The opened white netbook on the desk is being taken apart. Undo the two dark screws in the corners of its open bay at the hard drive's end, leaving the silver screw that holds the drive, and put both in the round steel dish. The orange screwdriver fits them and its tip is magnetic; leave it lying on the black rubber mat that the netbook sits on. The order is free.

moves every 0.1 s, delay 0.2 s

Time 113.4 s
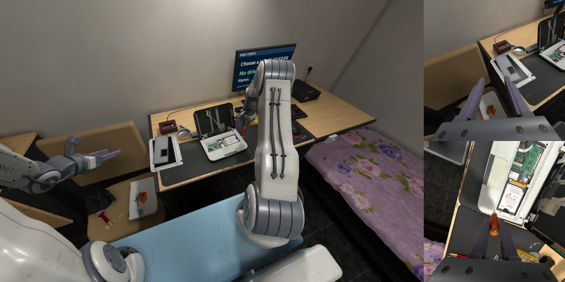C549 R550654402500600500448500586019e543545345 L396621340507561579600500491045e415515270

R500501499500573500500
R500504499500554500500
R500506498
R500506498
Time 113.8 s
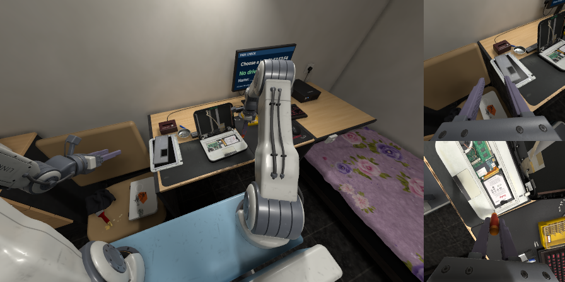C549 R550654402500600500535500594019e543546345 L396621340507561579600500491045e415515270

hold
hold
hold
R499505498500500499500
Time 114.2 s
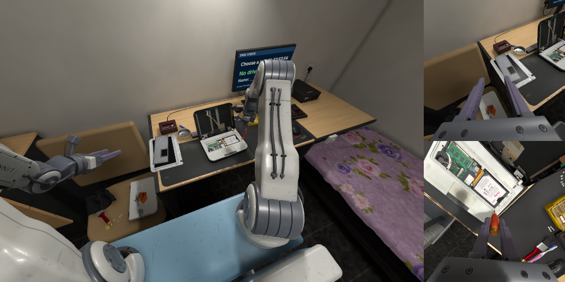C549 R550655402500600500551500586019e543546345 L396621340507561579600500491045e415515270

hold
hold
R500505499
hold
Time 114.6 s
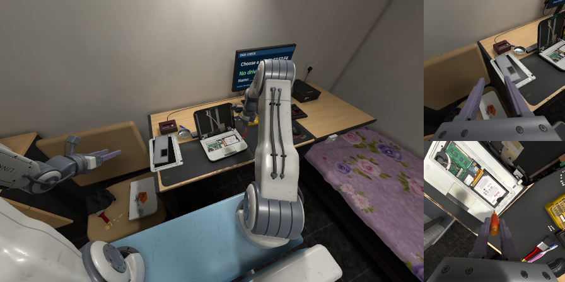C549 R550655402500600501552499586019e543545345 L396621340507561579600500491045e415515270

hold
R500505499499477500500
R500505499499454500500
R500504499499435500500
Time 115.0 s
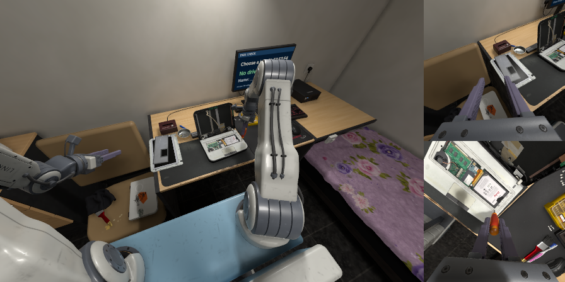C549 R550655402500600501552499586019e543545345 L396621340507561579600500491045e415515270

R500504499499427500500
R500504499499424500500
R500504499499423500500
R500504499499422500500
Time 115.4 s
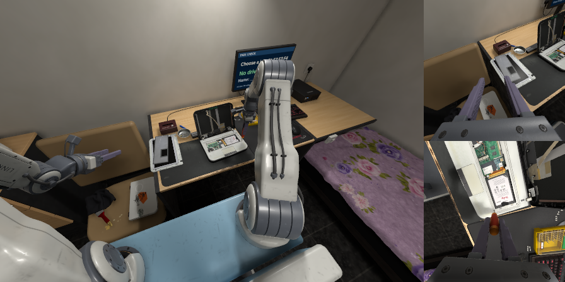C549 R550655402500600501491500600019e543545345 L396621340507561579600500491045e415515270

R500505499499422500500
R499505499499422500500
R499505498499422500500
R499504498499422500500
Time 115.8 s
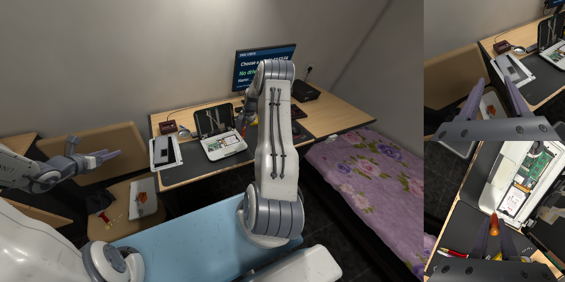C549 R550655402500600501421500562019e543546345 L396621340507561579600500491045e415515270

R499504498499422500500
R499504498499423500500
R500504498499423500500
R500504498499423500500
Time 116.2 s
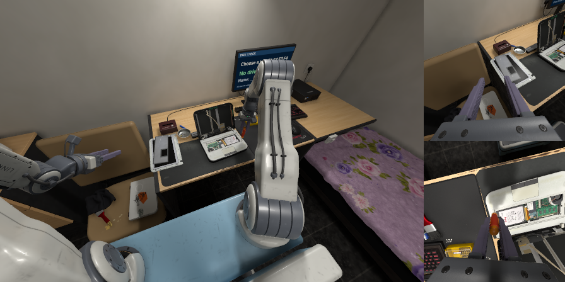C549 R550655402500600501401500485019e543546345 L396621340507561579600500491045e415515270

R500505498499422500500
R500504498499422500500
R500504498500422500500
R500504498500422500500
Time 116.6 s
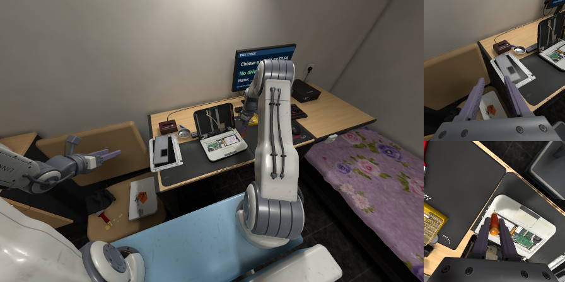C549 R549655402500600500443500418019e543546345 L396621340507561579600500491045e415515270

R500504498500422500500
R500504498500422499500
R500504498500422499500
R500504498500423499500
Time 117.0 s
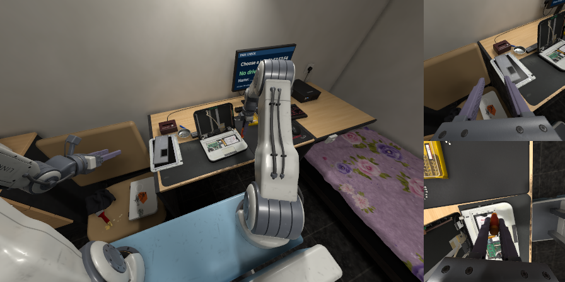C549 R549655402499600500521501402019e543546345 L396621340507561579600500491045e415515270

R501504498500426500500
R501499499499445500500
R501495501499471500500
R500494501499508500500
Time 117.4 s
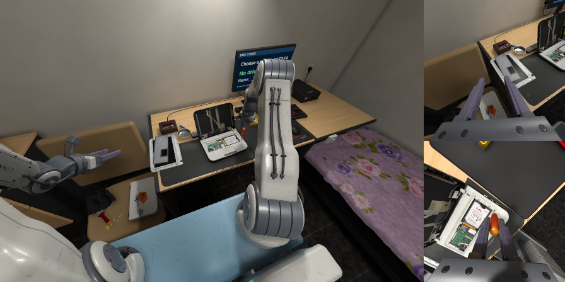C549 R549655402500600501584500446019e542545345 L396621340507561579600500491045e415515270

R500494501500539500500
R500497501500560500500
R500499501500570500500
R500501501500574500500
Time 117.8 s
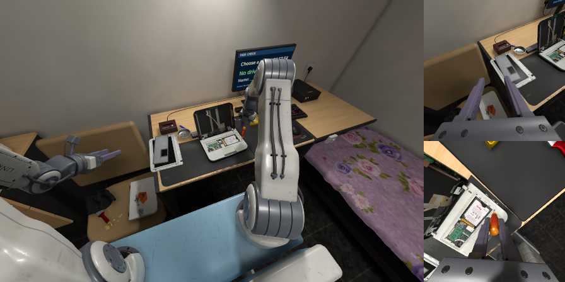C549 R549653402500600500581500441019e543545344 L396621340507561579600500491045e415515270

R500501501500576499500
R500501501500576499500
R500501501500576499500
R500501500500576500500
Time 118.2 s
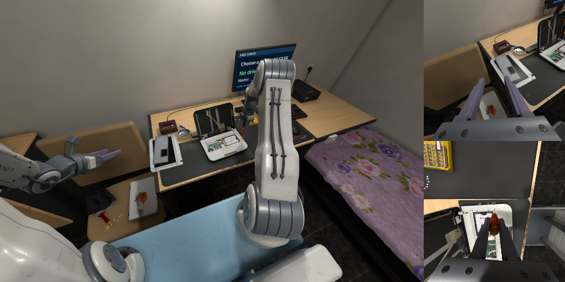C549 R549654402500600500515500401019e543545344 L396621340507561579600500491045e415515270

R500501500500576500500
R500500500500577500500
R501500500500577500500
R501500500500576500500
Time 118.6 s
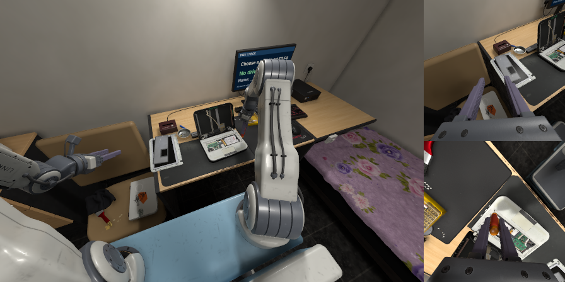C549 R549654402500600500439500421019e542545344 L396621340507561579600500491045e415515270

R501500500500576500500
R501500500500576500500
R500500500500576500500
R500500500500576500500
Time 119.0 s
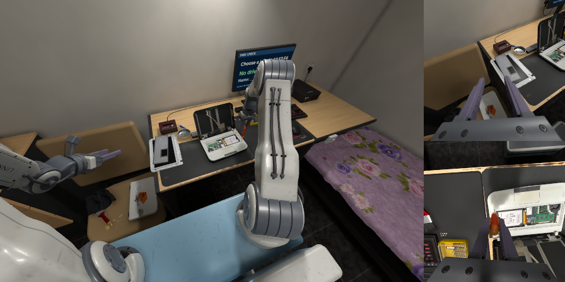C549 R550654402500600500400500490019e543545344 L396621340507561579600500491045e415515270

R500500499500576500500
R500500499500577500500
R500500499500577500500
R500500499500576500500
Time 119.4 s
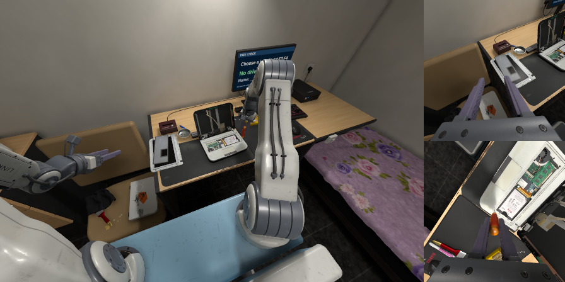C549 R550654402500600500425500566019e543545344 L396621340507561579600500491045e415515270

R500500500500576500500
R500500500500576500500
R500501500500573500500
R500504498500554500500
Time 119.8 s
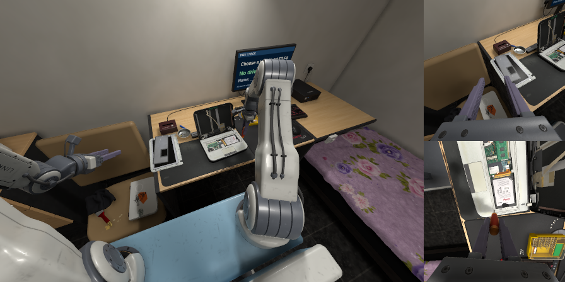C549 R550654402500600500496500600019e543545344 L396621340507561579600500491045e415515270

R500507498
hold
R500505498
hold
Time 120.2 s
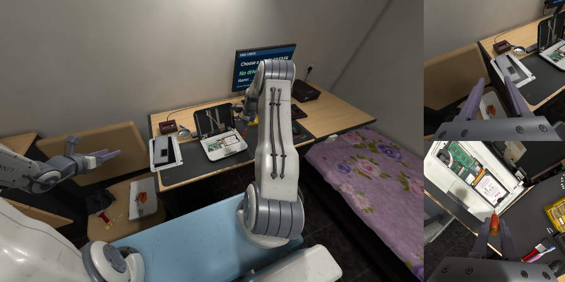C549 R550655402500600500550500586019e543545345 L396621340507561579600500491045e415515270

hold
hold
R500505499499500500500
hold
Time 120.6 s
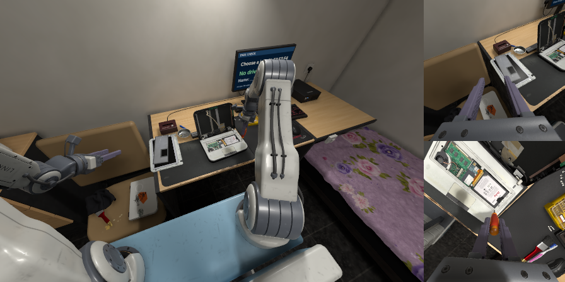C549 R550655402500600501552500586019e543545345 L396621340507561579600500491045e415515270

R500505499499493500500
R500505498500472500500
R500504498500451500500
R500504499500434500500
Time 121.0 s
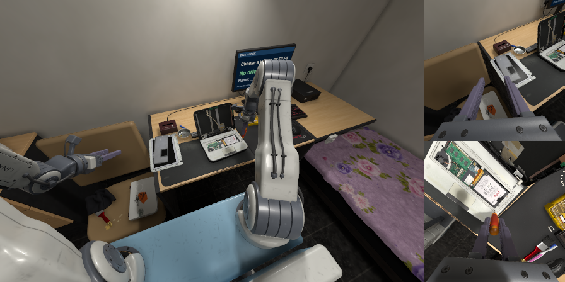C549 R550655402500600500549500587019e543546345 L396621340507561579600500491045e415515270

R499504499499427500500
R499504499499424500500
R499504499499423500500
R499504499499422500500
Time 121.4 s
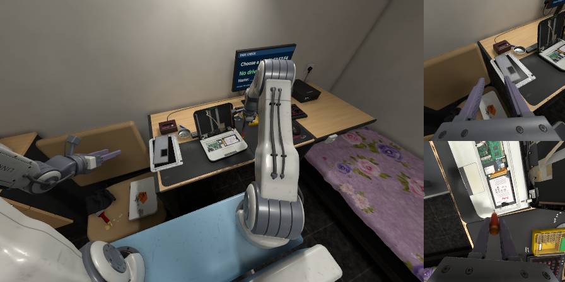C549 R550655402500600501477499597019e543545345 L396621340507561579600500491045e415515270

R499505499499422500500
R499504498499422500500
R499504498499422500500
R499504498499422500500
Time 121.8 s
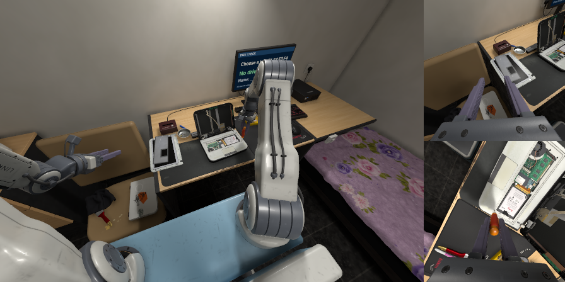C549 R550655402500600500419500559019e543546345 L396621340507561579600500491045e415515270

R499504498499422500500
R499504498499423500500
R500504498499423500500
R500505498499423500500
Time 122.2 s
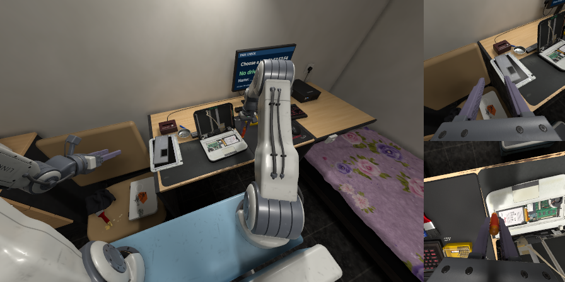C549 R550655402500600501402500481019e543546345 L396621340507561579600500491045e415515270

R500505498499422500500
R500504498499422500500
R500504498500422500500
R500504498500422500500
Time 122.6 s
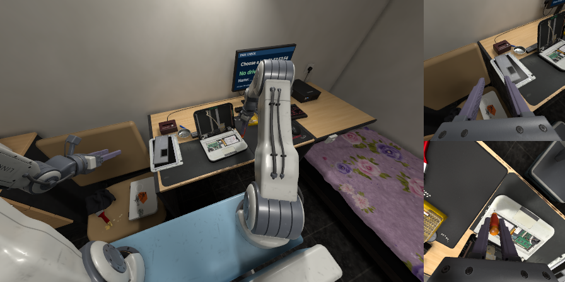C549 R549655402500600500446500416019e543546345 L396621340507561579600500491045e415515270

R500504498500422500500
R500504498500422500500
R500504498500422500500
R500504498500423500500
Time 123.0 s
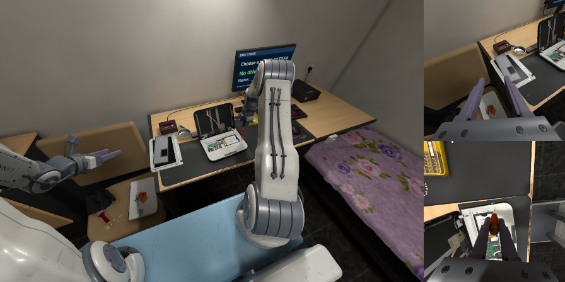C549 R549655402500600500534501406019e543545345 L396621340507561579600500491045e415515270

R500503498500429500500
R501498499500450500500
R501495501500478500500
R500494501500514500500
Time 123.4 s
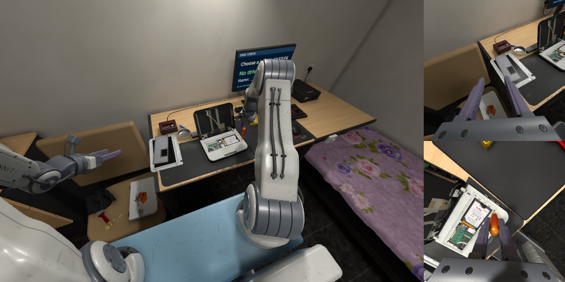C549 R549655402500600500586500449019e543545345 L396621340507561579600500491045e415515270

R500495502500544500500
R500497501500563500500
R500500501499572500500
R500501500499575500500
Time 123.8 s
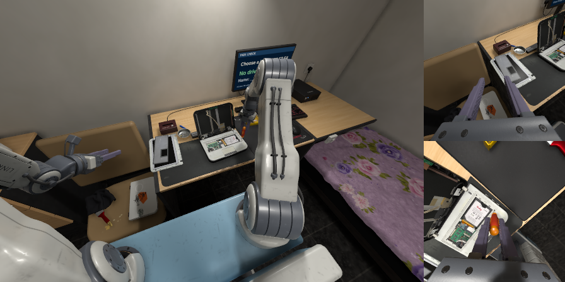C549 R549653402500600500572501431019e543545344 L396621340507561579600500491045e415515270

R500501500500576500500
R500501501500576499500
R500500501500576499500
R500500501500576500500
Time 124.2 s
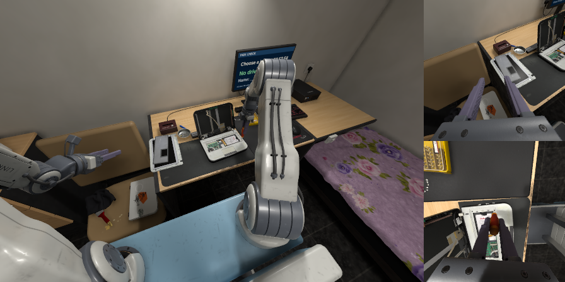C549 R549654402500600500511500401019e543545344 L396621340507561579600500491045e415515270

R500500500500576500500
R500500500500576500500
R501500500500576500500
R501500500500576500500
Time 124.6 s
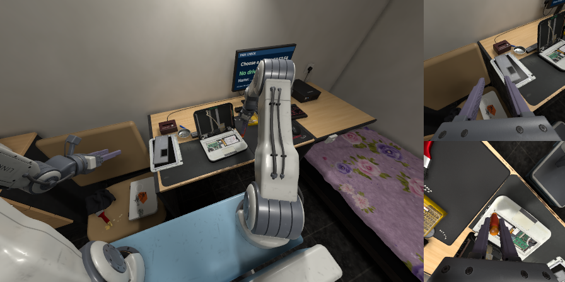C549 R549654402500600500428500431019e542545344 L396621340507561579600500491045e415515270

R501500500500576500500
R501500500500576500500
R500500500500577500500
R500500499500577500500
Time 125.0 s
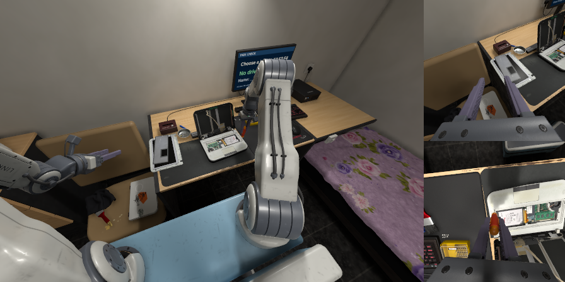C549 R550654402500600500400500494019e543545344 L396621340507561579600500491045e415515270

R500500499500576500500
R500500499500576500500
R500500500500576500500
R500500500500576500500
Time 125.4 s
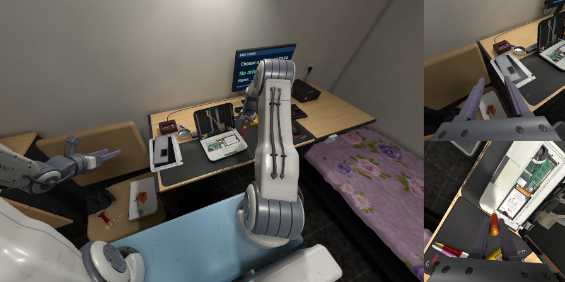C549 R550654402500600500435500576019e543545344 L396621340507561579600500491045e415515270

R500501500500576500500
R500501499500576500500
R500502499500570500500
R500505498500550500500
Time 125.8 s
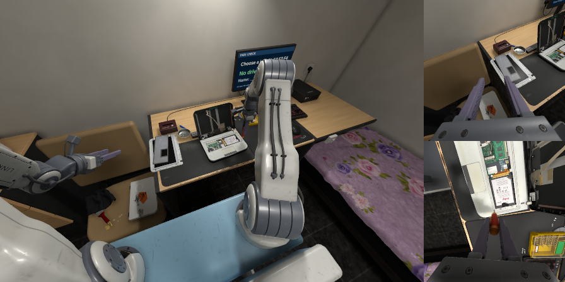C549 R550654402500600500510500599019e543545344 L396621340507561579600500491045e415515270

R500506498
R500506498
hold
hold
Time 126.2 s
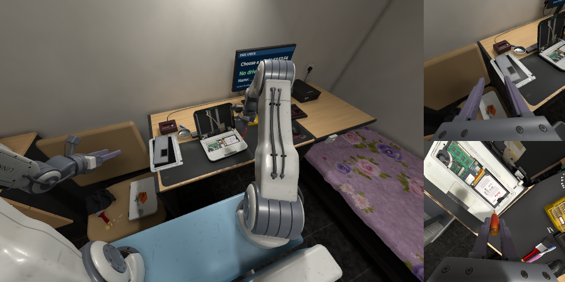C549 R550655402500600500551500586019e543545345 L396621340507561579600500491045e415515270

hold
hold
hold
hold
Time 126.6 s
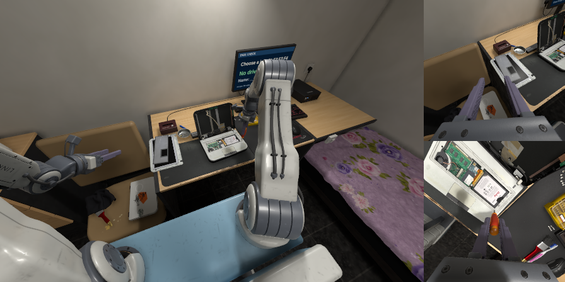C549 R550655402500600500552500585019e543545345 L396621340507561579600500491045e415515270

R500505499500477500500
R500504499500454500500
R500504499500435500500
R500504499499427500500
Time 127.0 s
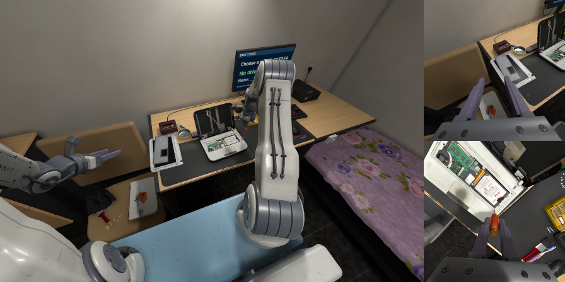C549 R550655402500600500544500590019e543545345 L396621340507561579600500491045e415515270

R499504499499424500500
R499504499499423500500
R499504499499422500500
R499504499499422500500
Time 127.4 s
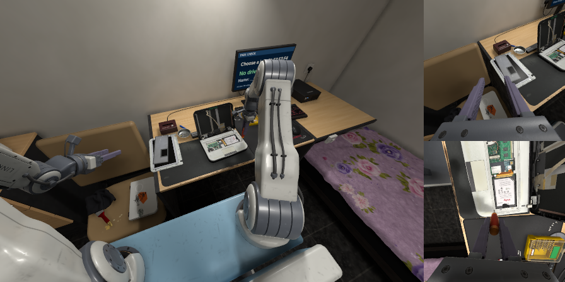C549 R550655402500600500471500596019e543545345 L396621340507561579600500491045e415515270

R499504498499422500500
R499504498499422500500
R499504498499422500500
R499504498499422500500
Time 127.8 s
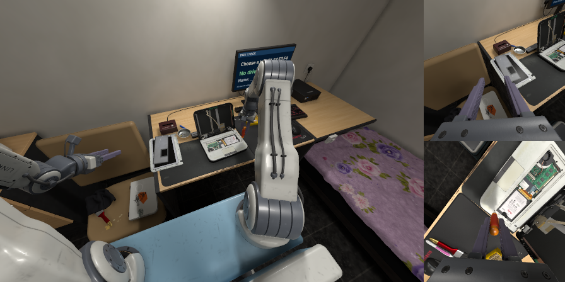C549 R550655402500600501410500545019e543546345 L396621340507561579600500491045e415515270

R499504498499423500500
R499504498499423500500
R500504498499423500500
R500504498499422500500
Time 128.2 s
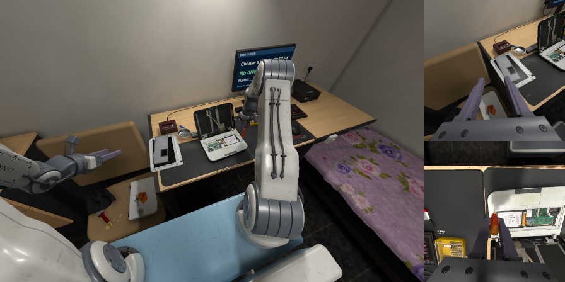C549 R549655402500600501410500456019e543546345 L396621340507561579600500491045e415515270

R500504498499422500500
R500504498500422500500
R500504498500422500500
R500504498500422500500
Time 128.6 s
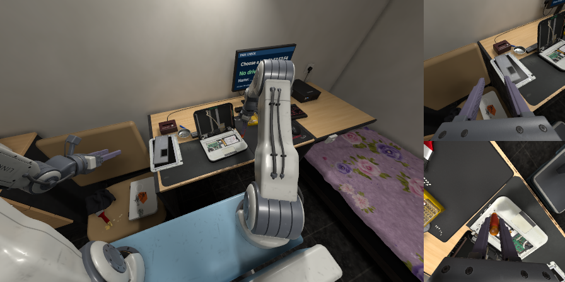C549 R549655402500600500470500405019e543546345 L396621340507561579600500491045e415515270

R500504498500422500500
R500504498500422500500
R500504498500423500500
R500504498500426500500
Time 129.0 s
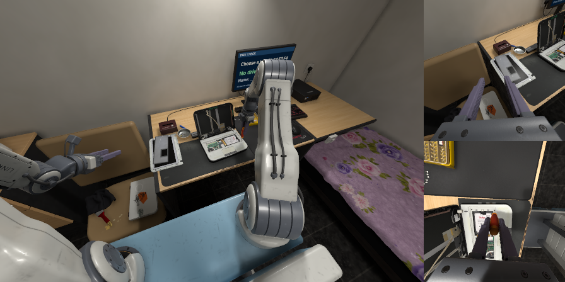C549 R549655402500600500540501408019e543545345 L396621340507561579600500491045e415515270

R501499499500445500500
R501495500500470500500
R500494501500508500500
R500494502500539500500
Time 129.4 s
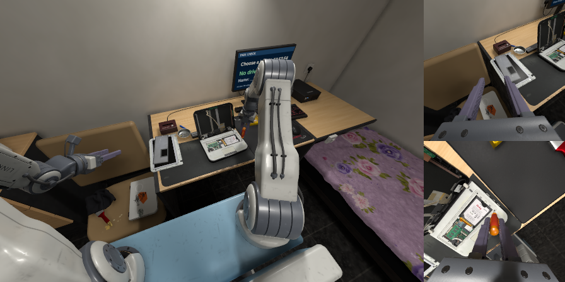C549 R549654402500600500590500457019e543545344 L396621340507561579600500491045e415515270

R500497501500561500500
R500499501500570500500
R500500501500574499500
R500501501500576500500
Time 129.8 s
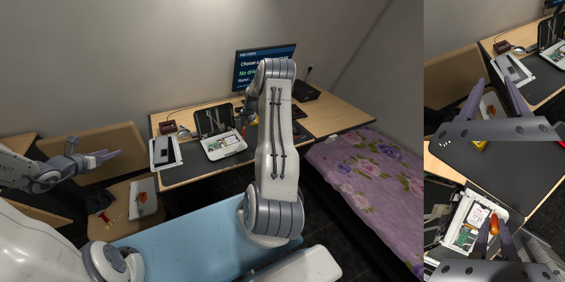C549 R549653402500600500561501421019e543545344 L396621340507561579600500491045e415515270

R500501501499576500500
R500501500500576500500
R500501500500576500500
R500501500500576500500
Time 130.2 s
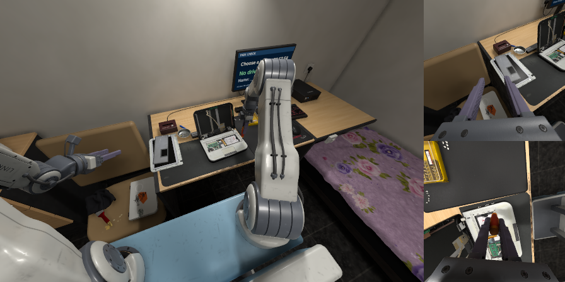C549 R550653402500600500485500401019e543545344 L396621340507561579600500491045e415515270

R500500500500576500500
R501500500500576500500
R501500500500577500500
R501500500500577500500
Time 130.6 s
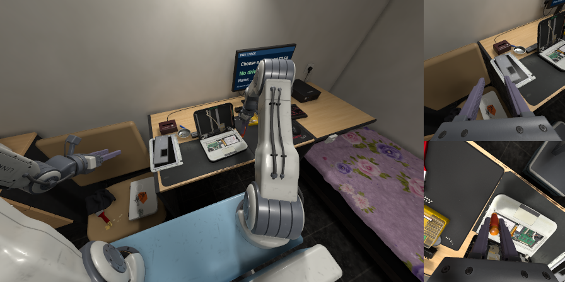C549 R550654402500600500418500443019e542545344 L396621340507561579600500491045e415515270

R501500500500577500500
R500500500500576500500
R500500500500576500500
R500500500500576500500
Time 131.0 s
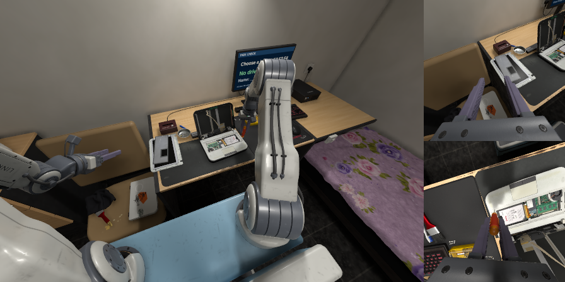C549 R550654402500600500402500521019e543545344 L396621340507561579600500491045e415515270

R500500499500576500500
R500500499500576500500
R500500499500576500500
R500500500500576500500
